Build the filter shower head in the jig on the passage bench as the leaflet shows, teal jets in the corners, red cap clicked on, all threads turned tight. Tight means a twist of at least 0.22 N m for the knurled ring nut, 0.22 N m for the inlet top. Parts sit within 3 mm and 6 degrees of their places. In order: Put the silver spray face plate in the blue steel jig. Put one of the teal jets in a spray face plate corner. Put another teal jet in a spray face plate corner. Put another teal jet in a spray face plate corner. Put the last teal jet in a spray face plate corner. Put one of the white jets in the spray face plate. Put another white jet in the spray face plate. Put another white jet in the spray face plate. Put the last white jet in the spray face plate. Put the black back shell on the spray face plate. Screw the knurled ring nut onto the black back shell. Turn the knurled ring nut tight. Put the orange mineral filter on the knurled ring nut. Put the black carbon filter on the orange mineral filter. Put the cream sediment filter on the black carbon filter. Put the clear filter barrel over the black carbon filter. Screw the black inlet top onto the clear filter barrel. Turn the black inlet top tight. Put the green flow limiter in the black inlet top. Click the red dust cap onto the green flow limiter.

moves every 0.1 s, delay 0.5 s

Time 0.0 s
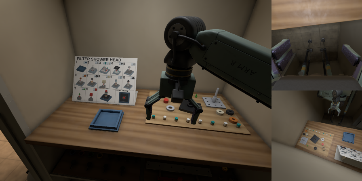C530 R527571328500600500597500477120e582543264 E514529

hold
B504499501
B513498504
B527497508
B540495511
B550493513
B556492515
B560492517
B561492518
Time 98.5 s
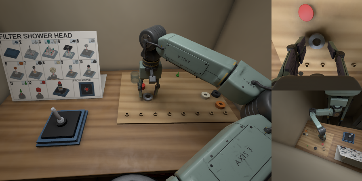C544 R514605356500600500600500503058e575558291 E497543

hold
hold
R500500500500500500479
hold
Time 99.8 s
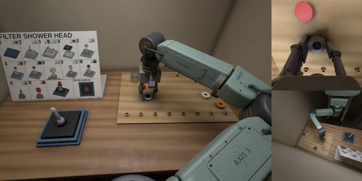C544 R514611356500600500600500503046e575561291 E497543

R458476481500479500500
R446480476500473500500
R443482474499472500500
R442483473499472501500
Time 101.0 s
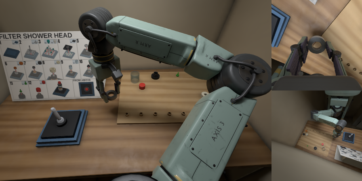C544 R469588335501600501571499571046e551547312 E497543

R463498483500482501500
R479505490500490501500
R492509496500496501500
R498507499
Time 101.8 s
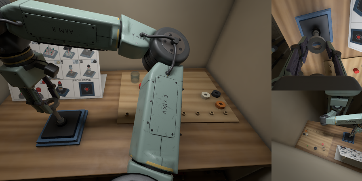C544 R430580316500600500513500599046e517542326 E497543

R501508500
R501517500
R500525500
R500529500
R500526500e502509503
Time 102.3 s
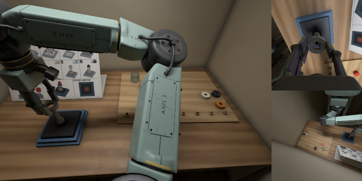C544 R430581316500600500513500599046e517543326 E497543

R500520500e502506502
R500514499
R500510500
R500508500
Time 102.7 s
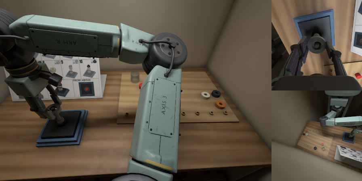C544 R430589316500600500513500599046e518547328 E497543

R500507500
hold
hold
R500502500499517500500
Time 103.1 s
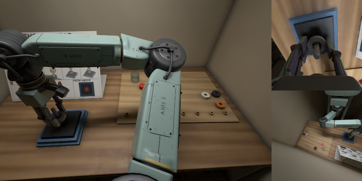C544 R430597316500600500513500599046e519550328 E497543

R500502500500535500500
R500502500500547500500e501493497
R500502500500553500500e501496498
R500502500500554500500e499501500
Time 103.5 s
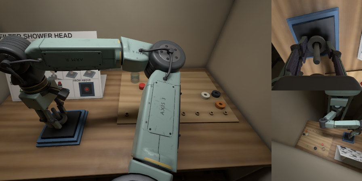C544 R430599316500600500513500599046e519551329 E497543

R500502500499555500500e500498499
R500502500499556500500e500500500
R500502500500555500500e500500500
R500502500500556500500e499505502
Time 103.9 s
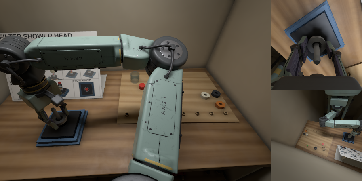C544 R430600316500600500562500578046e520547327 E497543

R500502500500556500500e500500500
R500502500500555500500e500500500
R499502500500555500500e500498499
R499502500500555500500e500500500
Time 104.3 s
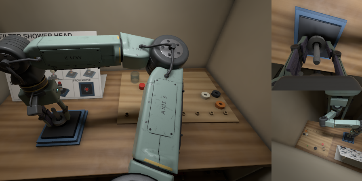C544 R430600316500600500598500519046e520547327 E497543

R500502500500556500500e500505502
R500502500500556500500e500503501
R500502500500555500500e500501500
R500502500500556500500e500498499
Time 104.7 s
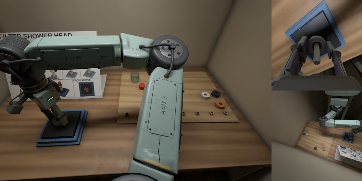C544 R430600316500600500574500433046e519547327 E497543

R500502500500555500500e500500500
R500502500500556500500e500499500
R500502500500555500500e499504502
R500502500500556500500e500500500
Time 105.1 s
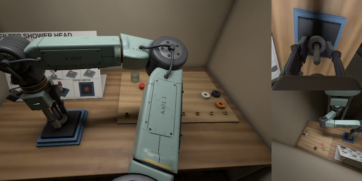C544 R430599316500600500501500400046e519547327 E497543

R500502500500557500500e499502501
R500502500500556500500e500498499
R500502500500556500500e500501500
R500502500500557500500e501497498
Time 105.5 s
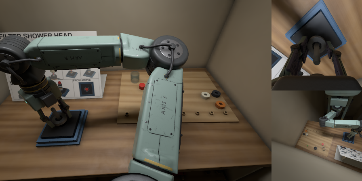C544 R430600316500600500428500431046e519548327 E497543

R500502500500555500500e500502501
R500502500500550500500e501500500
R500502500500541500500
R501502500500526500500
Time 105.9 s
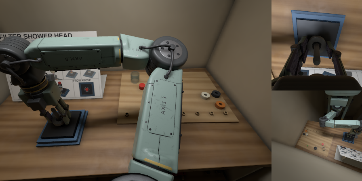C544 R430600316500600500400500495046e520547327 E497543

hold
hold
hold
R500500500
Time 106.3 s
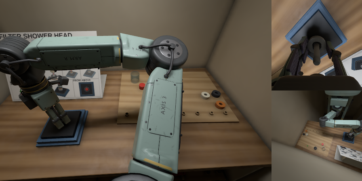C544 R430600316500600500432500574046e520545326 E497543

hold
hold
hold
R500500500500500500510
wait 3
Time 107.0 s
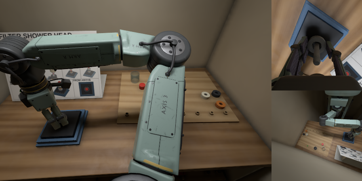C544 R430600316500600500444500583046e520544326 E497543

R500500500500494500500
R500501500500477500500
R500501500500461500500
R500501500500450500500
R500500500500447500500e495524510
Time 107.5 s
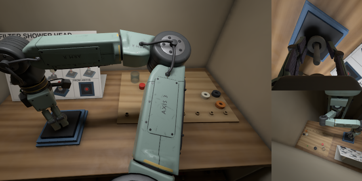C544 R430600316500600500444500583056e520544326 E497543

R500501500500444500500
R500501500500444500500e497511504
R500500500500444500500e498504501
R500499500500445500500e499500500
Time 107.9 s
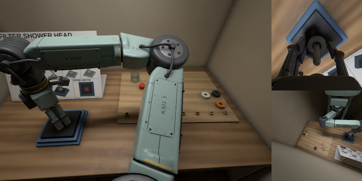C544 R430600316500600500415500553056e519550328 E497543

R500500500500443500500e499500500
R500500500500444500500e500497499
R500500499500443500500e500500500
R500500500500445500500e500499500
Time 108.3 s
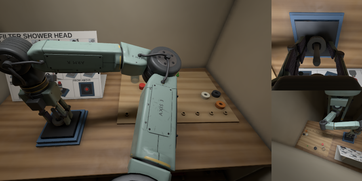C544 R430600316500600500404500474056e518556331 E497543

R500500500500443500500e500500500
R500500500500443500500e501498499
R500500500500443500500e500501500
R500500500500443500500e501499500
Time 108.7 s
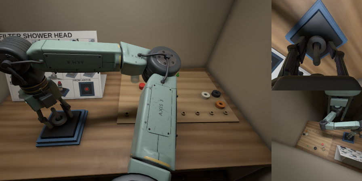C544 R430600316500600500456500410056e518556331 E497543

R500500500500444500500e500502501
R501500500500443500500e500503501
R500500500500443500500e500501500
R500500500500443500500e500500500
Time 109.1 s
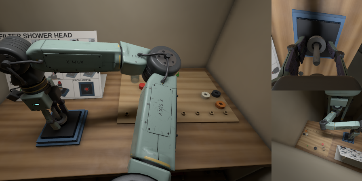C544 R430600316500600500538500407056e518555330 E497543

R500500500500443500500e500497499
R500500500500445500500
R500500500500451500500e500497499
R500500500500463500500
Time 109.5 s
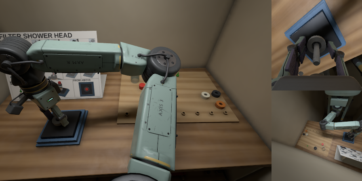C544 R430600316500600500594500467056e518556331 E497543

R500500500500481500500
hold
hold
hold
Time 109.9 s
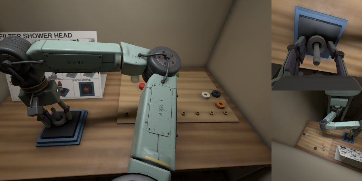C544 R430600316500600500588500547056e518556331 E497543

R500499500500500500481
hold
R500500500
hold
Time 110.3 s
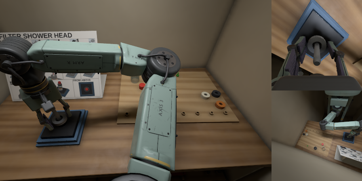C544 R430600316500600500574500567056e518557331 E497543

hold
hold
R500501500500506500500
R500501500500522500500
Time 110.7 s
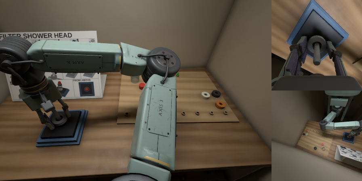C544 R430600316500600500574500567047e518557331 E497543

R500501500500539500500e504481493
R500501500500550500500
R500501500500554500500
R500501500500556500500e501492496
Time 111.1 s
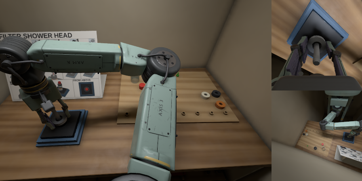C544 R430600316500600500576500565046e518556331 E497543

R500501500500557500500e500499499
R500501500500556500500e499502501
R500501500500556500500e500499500
R500501500500557500500e500500500
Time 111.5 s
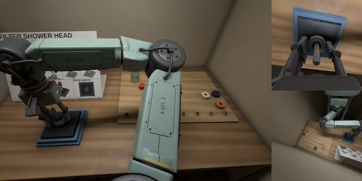C544 R430600316500600500599500513046e519550328 E497543

R500501500500557500500e499503501
R500501500500557500500e500500500
R501501500500556500500e500500500
R501501500500556500500e500498499
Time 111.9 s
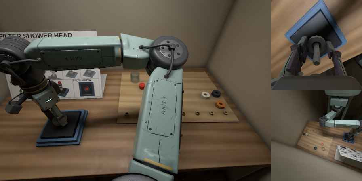C544 R430600316500600500576500435046e520547327 E497543

R500501500500556500500e499503501
R500501500500557500500e499502501
R500501500500556500500e500504502
R500501500500557500500e501497499
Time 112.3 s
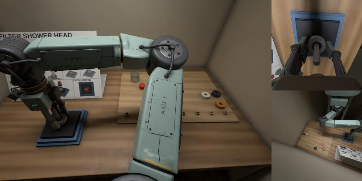C544 R430600316500600500490500401046e520547327 E497543

R500501500500557500500e500500500
R500501500500557500500e500502501
R500501500500556500500e500502501
R500501500500556500500e501500500
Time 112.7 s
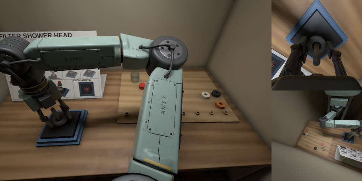C544 R430600316500600500419500441046e519548327 E497543

R500501500500555500500e501500500
R500501500500549500500
R500501500500538500500
R500501500500520500500
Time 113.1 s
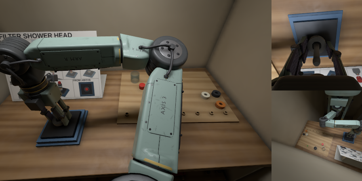C544 R430600316500600500402500521046e519547327 E497543

hold
hold
R500500500500499500510
hold
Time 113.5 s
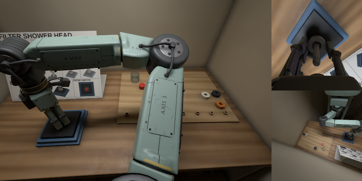C544 R430600316500600500440500580046e520544326 E497543

hold
hold
R499500500500499500500
R499500500500486500500e499510505
